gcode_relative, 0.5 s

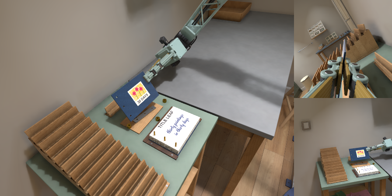R 961 -22 133, 16 98 -9, 74 -18 -65, 3. Base. Camera 664 544 574, 36 -66 -66, -90 -42 -7

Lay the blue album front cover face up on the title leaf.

G91 G1 X-105.1 Y18.4 Z-24.2 A4.7 B32.6 C0.5 S0.0
